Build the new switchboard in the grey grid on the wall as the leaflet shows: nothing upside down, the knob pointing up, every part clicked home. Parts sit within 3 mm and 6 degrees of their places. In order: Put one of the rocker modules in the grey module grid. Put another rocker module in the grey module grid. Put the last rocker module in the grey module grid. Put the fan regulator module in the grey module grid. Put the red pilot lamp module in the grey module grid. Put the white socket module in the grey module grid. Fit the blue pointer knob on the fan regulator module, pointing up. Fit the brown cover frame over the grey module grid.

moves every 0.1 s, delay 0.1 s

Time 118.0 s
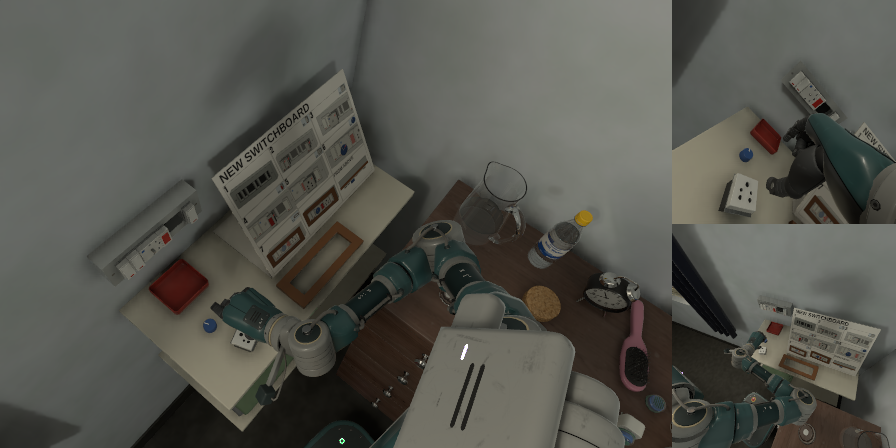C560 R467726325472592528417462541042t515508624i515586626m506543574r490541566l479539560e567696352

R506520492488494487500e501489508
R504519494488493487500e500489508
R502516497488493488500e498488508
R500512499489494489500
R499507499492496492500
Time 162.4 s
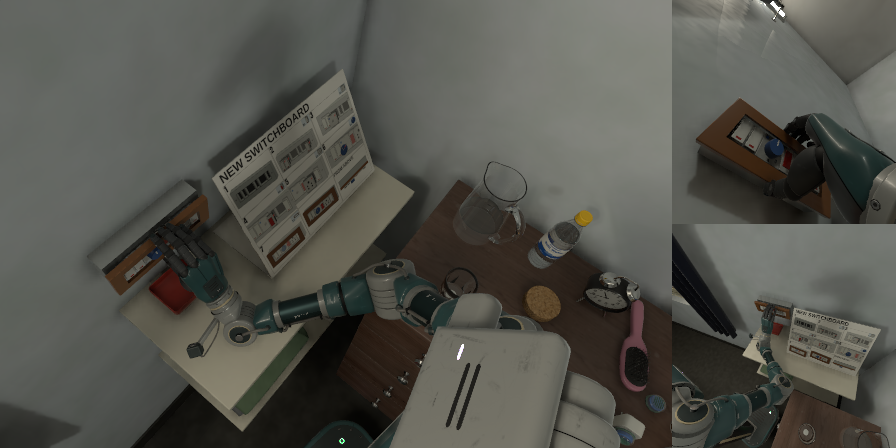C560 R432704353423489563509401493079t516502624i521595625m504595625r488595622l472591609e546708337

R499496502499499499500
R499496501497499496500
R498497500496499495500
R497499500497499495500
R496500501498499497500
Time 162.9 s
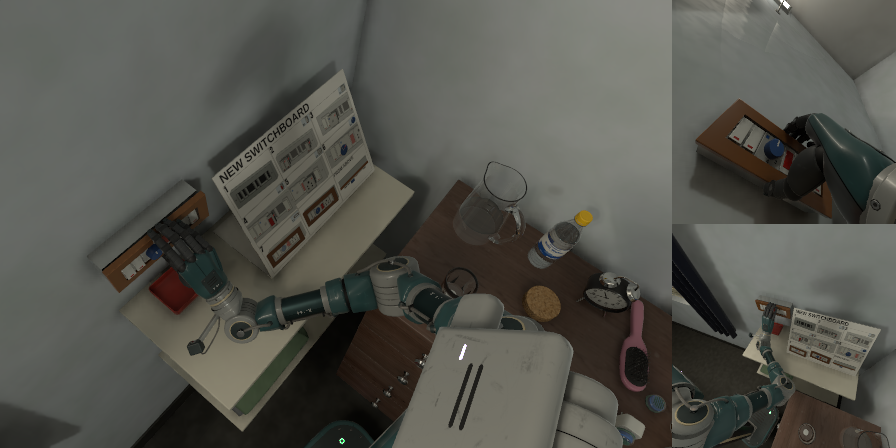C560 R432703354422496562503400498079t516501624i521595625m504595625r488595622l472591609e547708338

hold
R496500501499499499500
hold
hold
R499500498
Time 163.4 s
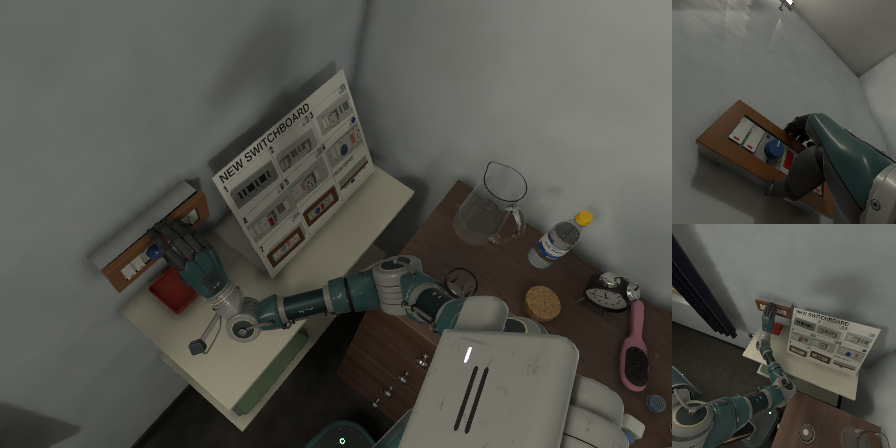C560 R432703354421498562502400499079t516502624i521595625m504595625r488595622l472591609e548707339

R502500496
R505500494
R508500492
R507499492
R505499495
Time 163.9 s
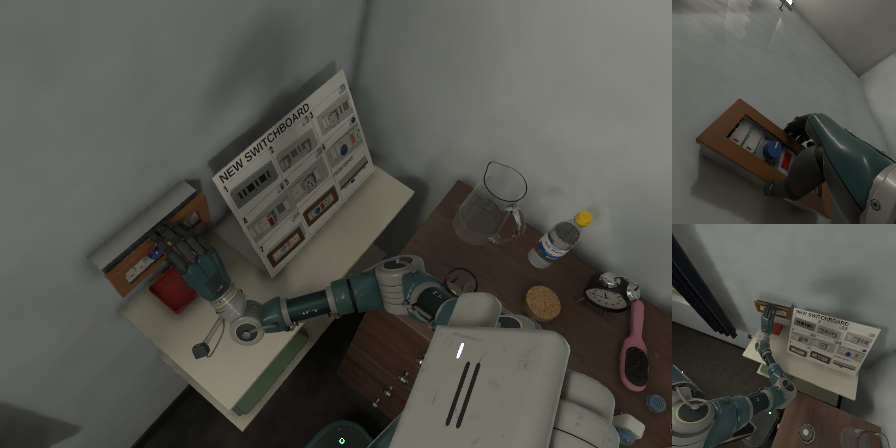C560 R434704352421499561501400499079t516501624i521595625m504595625r488595622l472591609e550708339

hold
R500500498
hold
hold
R498500499502501502500
R497501500504502504500
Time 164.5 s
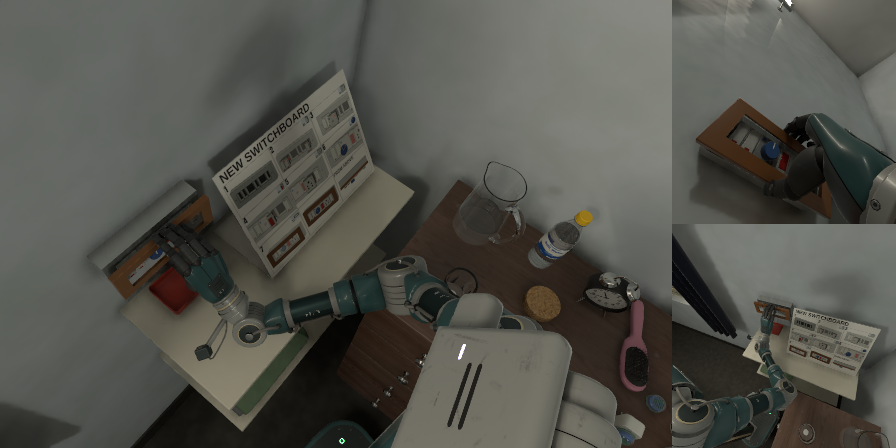C560 R435703351421498561501400499079t516501624i521595625m504595625r488595622l472591609e552708339

R495501500505503505500
R495501501505503505500
R495500501
R496499502
R498498502
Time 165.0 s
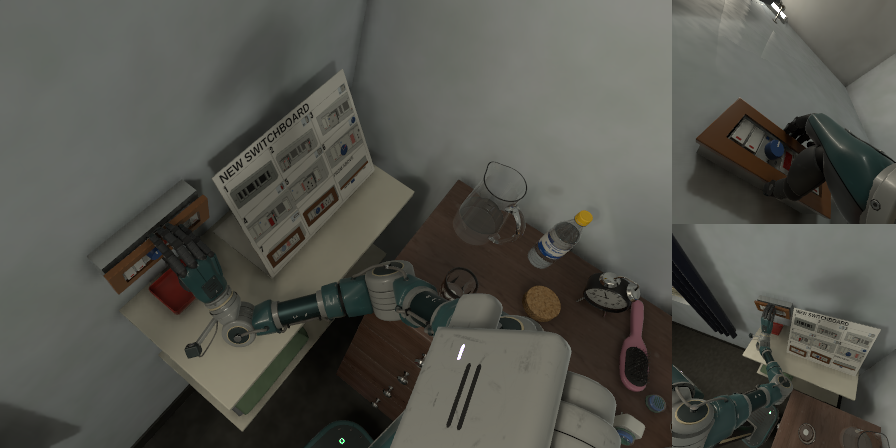C560 R432704352424488564509401492079t516501624i521595625m504595625r488595622l472591609e545709336

R500496502499499499500
R499496502497499496500
R498497501496499495500
R497498500496499496500
R497499500498499497500
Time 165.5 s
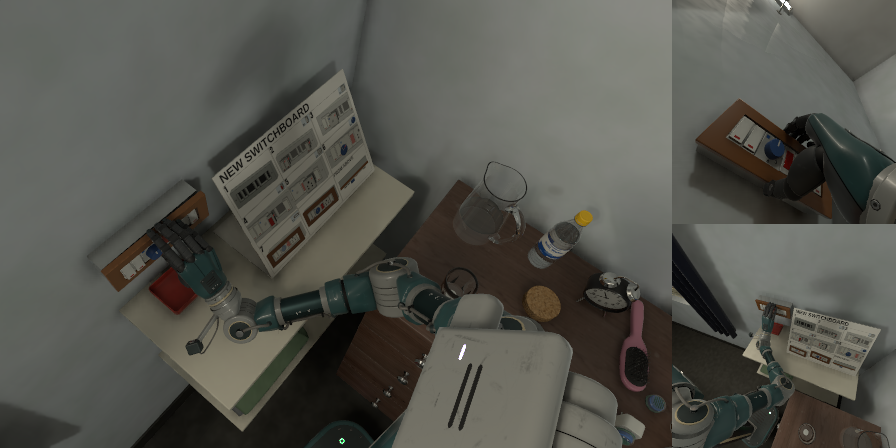C560 R431703354423496563503400497079t516501624i521595625m504595625r488595622l472591609e547708337

hold
R498500499
hold
hold
R502500497
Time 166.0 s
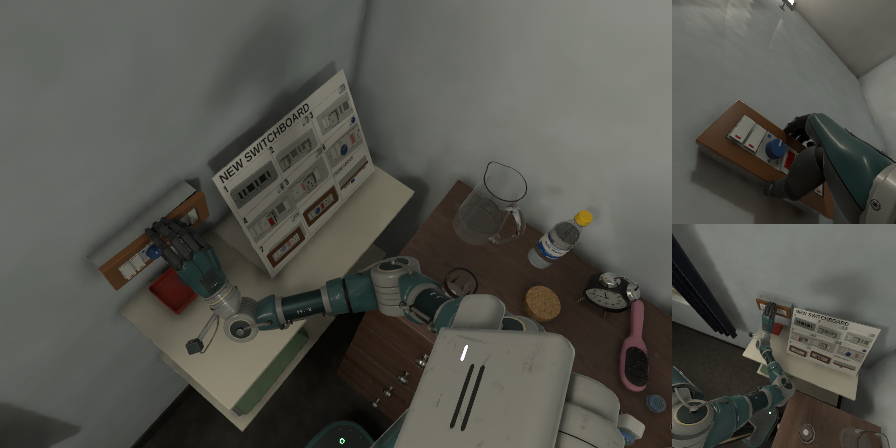C560 R431703354422498563501400498079t516501624i521595625m504595625r488595622l472591609e547708338

R505499494
R507499492
R508500491
R506500493
R503499496
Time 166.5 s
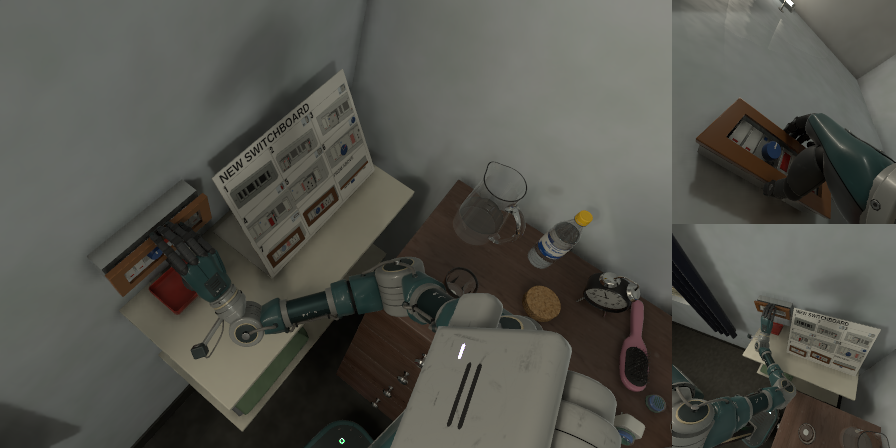C560 R434703352422498563501400498079t516501624i521595625m504595625r488595622l472591609e550708338

R501499497
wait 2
Rt501553489m501486500r500492500
hold
R499501500501500502500
R498502501503501504500
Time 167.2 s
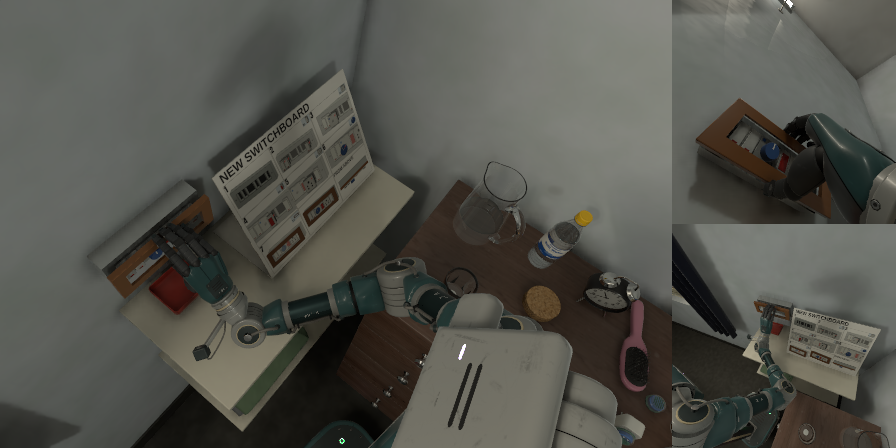C560 R435703351422498563501400498079t516501624i521595625m504595625r488595622l472591609e551709338

R496502502504501505500
R496501501504501504500
R496500502
R496499502501500501500
R497497502500500500500
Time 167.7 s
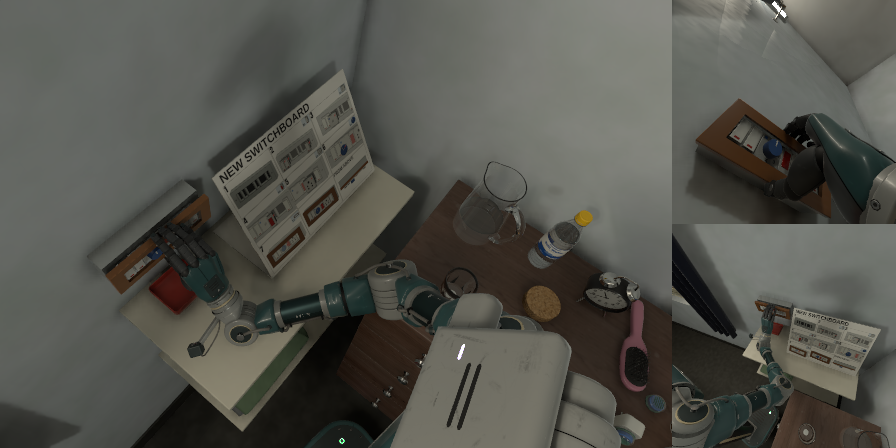C560 R433704353424489564508401493079t515501624i521595625m504595625r488595621l472591609e546709336

R499497502499500499500
R500496502497499497500
R499497502496499495500
R498498502497499495500
R497499501498499497500
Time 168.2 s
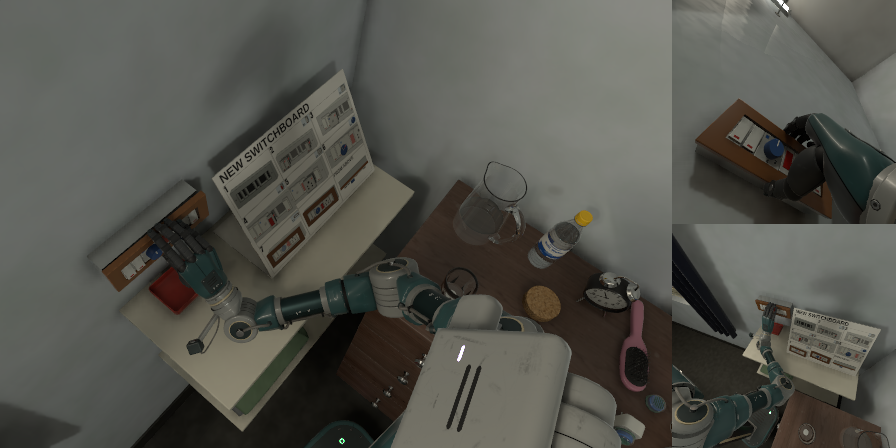C560 R432703354422495563504400496079t516501624i522595625m504595625r488595621l472591609e548708338

hold
R498500501500500499500
hold
R498500501500500500500
R499500500
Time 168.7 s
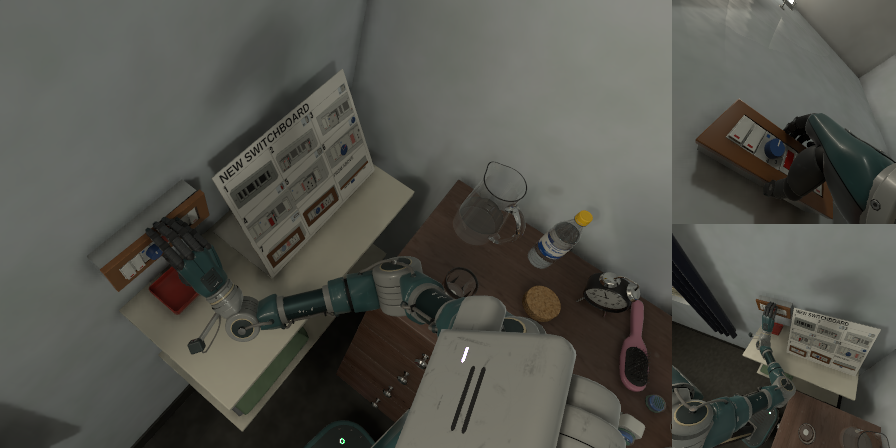C560 R431703354422499562501400499079t516501624i521595625m504595625r488595621l472591609e548708338

R501500498
R504500496
R507499493
R509499492
R508499493
R504499495
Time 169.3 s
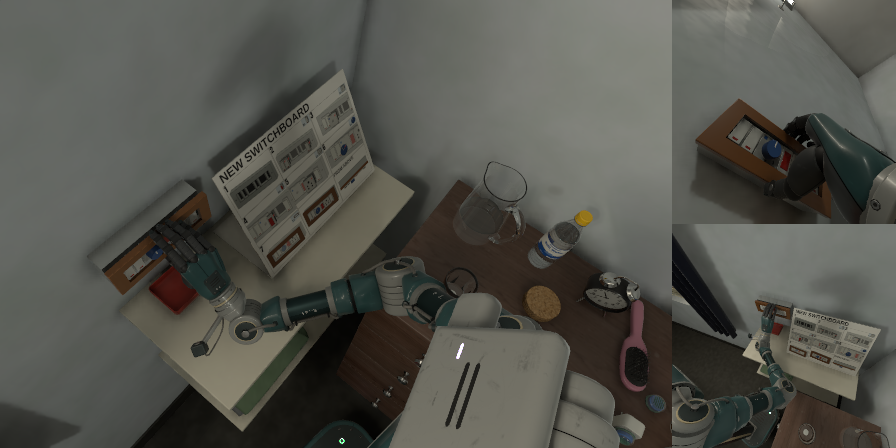C560 R434703353422499562501400499079t516501624i522595625m504595625r488595621l472591609e551708338

hold
hold
hold
Rt503553488i499468498m500485499r501491501
R500500498
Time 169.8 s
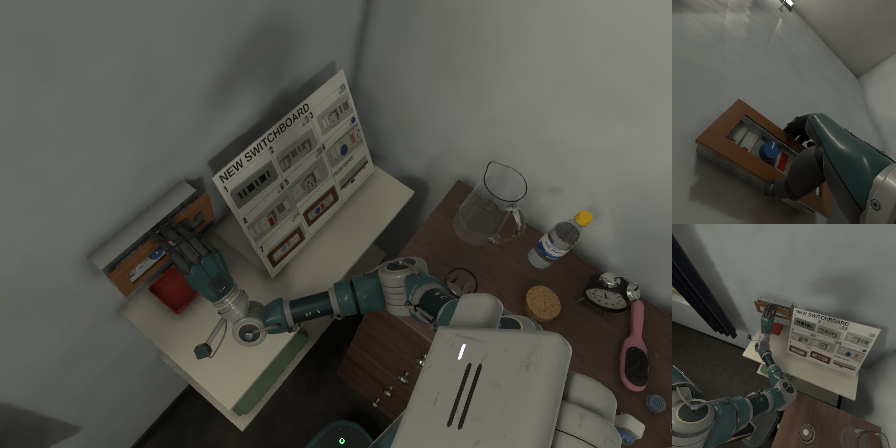C560 R435703352422499562501400499079t516501624i522595625m504595625r488595621l472591609e552709338

R499501499502500502500
R498502500504501504500
R497502500504501505500
R496501500504501505500
R496500501
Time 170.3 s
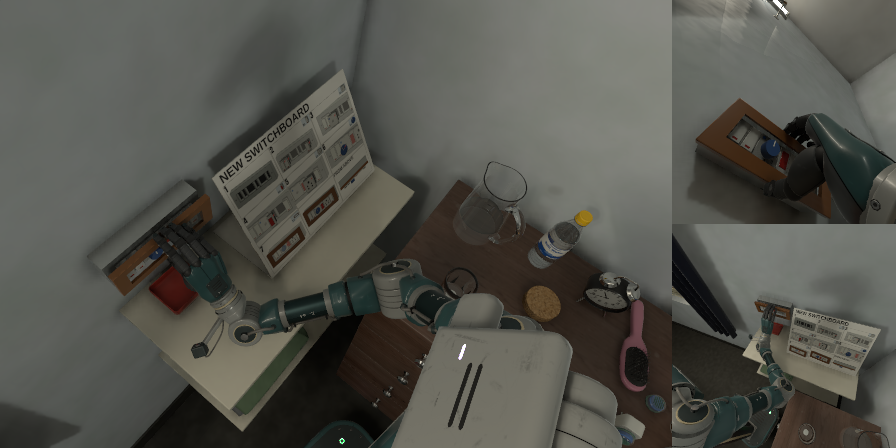C560 R434704352423491563507400494079t516501624i521595625m504595625r488595622l472591609e549709337

R496499503
R497497503
R499496502
R499496501497499497500
R498497501495499495500
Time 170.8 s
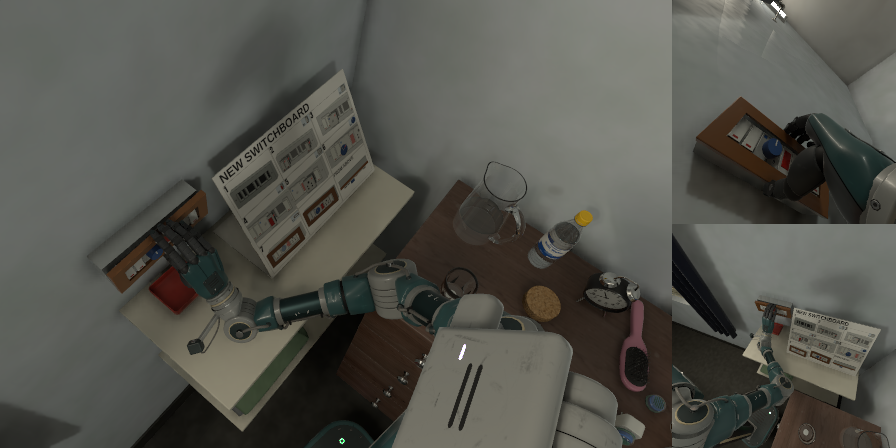C560 R433703354423490563508401493079t516501624i521595625m504595625r488595622l472591609e546708337

R497498501496499495500m500486499r500493500
R497499500
R498500500499500499500
R498500499
hold
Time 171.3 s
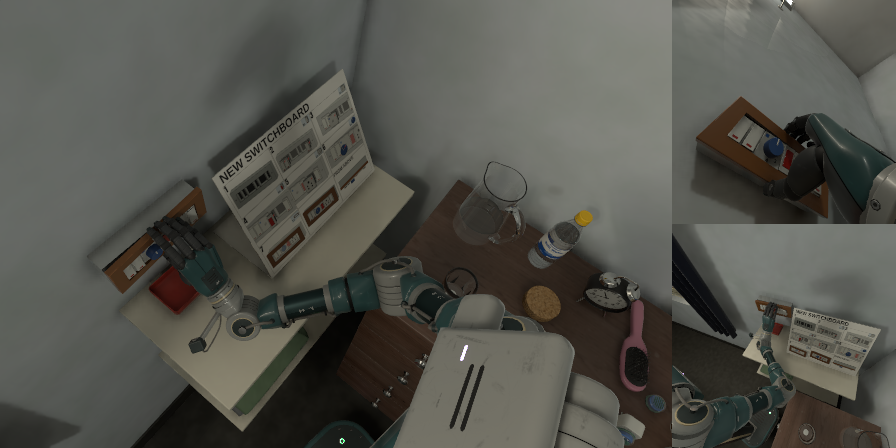C560 R432703354421498562501400499079t516501624i521595625m504595625r488595622l472591609e549708338

hold
R502500497
R505499494
R507499492
R508499492
R506500493
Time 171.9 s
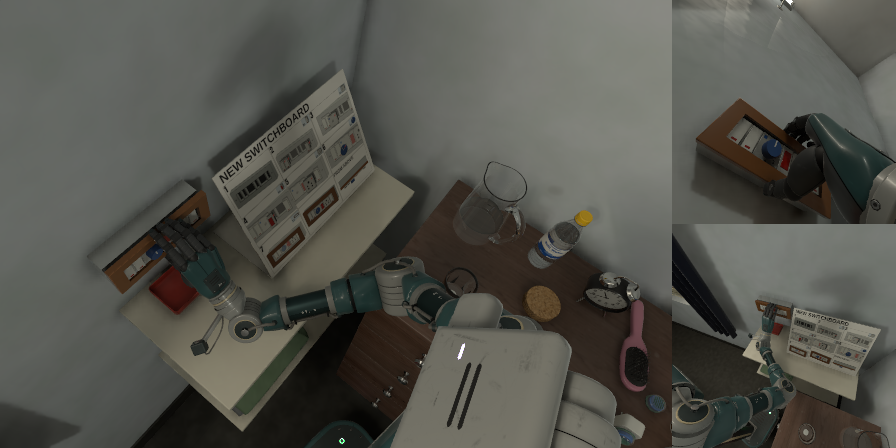C560 R433703353422498562501400499079t516501624i521595625m504595625r488595622l472591609e550708338

R503500495
R501500497
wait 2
Rt501553489r501492500
R499500498501500501500
R495502500504501503500
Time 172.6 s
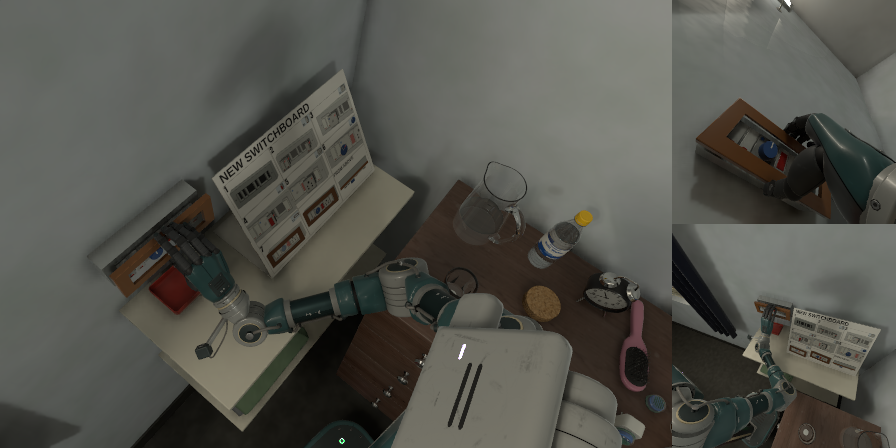C560 R435703352422498562502400499079t516501624i521595625m504595625r488595622l472591609e552709338

R491503501506501506500
R491502502505501505500
R493500502
R497498502500500500500
R499498501
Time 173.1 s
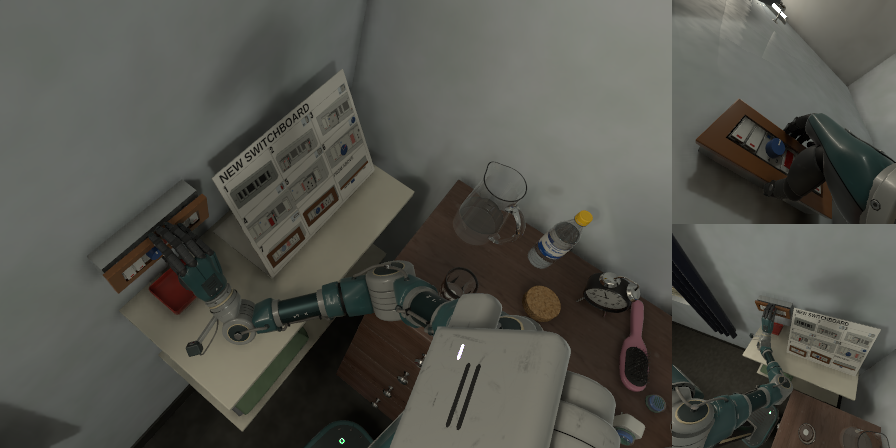C560 R432704353423489563508401492079t516501624i521595625m504595625r488595621l472591609e545709336

R499497501
R499497500500500499500
R500497499
hold
hold
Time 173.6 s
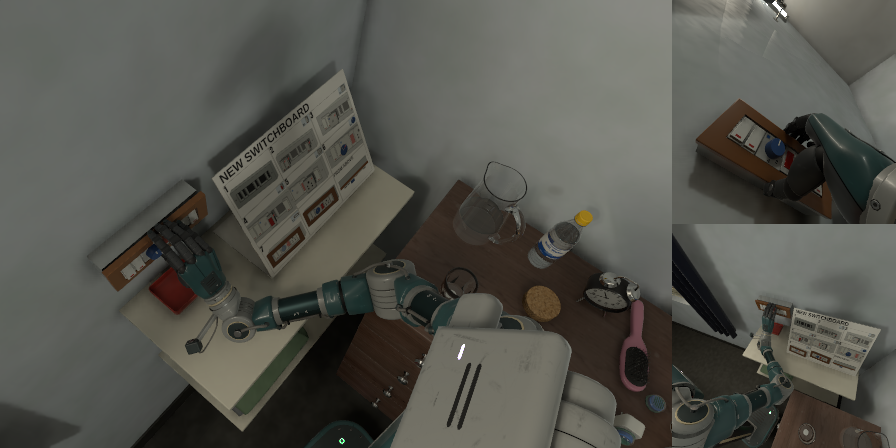C560 R431703354423490563507401493079t516501624i521595625m504595625r488595621l472591609e546708336

R500498499498499498500
R500497499497499496500
R499498499497500496500e504497505
R499499499497500496500
R499500499
